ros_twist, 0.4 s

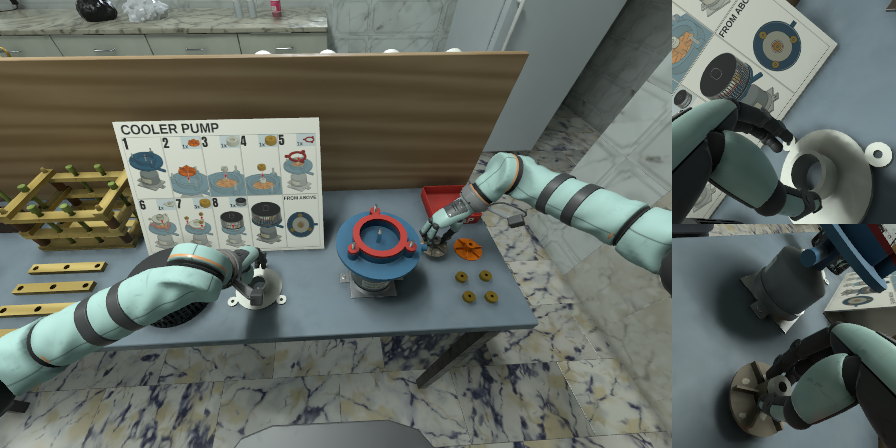R 529 -259 42, 0 1 -100, -10 99 1, 13, tips 14 26 104, 21 51 105, 5 52 105. L 443 150 47, 0 0 -100, -99 17 0, 51, tips 13 -8 105, 20 -71 105, 5 -71 105. Base. Head -2 41. Camera 151 -4 551, 65 -3 -76, -4 -100 1

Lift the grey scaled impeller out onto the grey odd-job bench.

right_twist: {linear: {x: -0.002, y: 0.001, z: -0.036}, angular: {x: 0.00, y: 0.00, z: 0.00}}
right_gripper: {position: 0.012}
right_thumb: {thumb_x: -0.005, thumb_y: -0.046, thumb_z: 0.016}
right_index: {index_x: 0.005, index_y: 0.023, index_z: 0.008}
right_middle: {middle_x: 0.000, middle_y: 0.025, middle_z: 0.010}
left_twist: {linear: {x: 0.000, y: 0.000, z: 0.000}, angular: {x: 0.00, y: 0.00, z: 0.00}}
left_gripper: {position: 0.051}
left_thumb: {thumb_x: 0.000, thumb_y: 0.000, thumb_z: 0.000}
left_index: {index_x: 0.000, index_y: 0.000, index_z: 0.000}
left_middle: {middle_x: 0.000, middle_y: 0.000, middle_z: 0.000}
cmd_vel: {linear: {x: 0.000, y: 0.000}, angular: {z: 0.000}}
head: {pan: 0.00, tilt: 0.00}
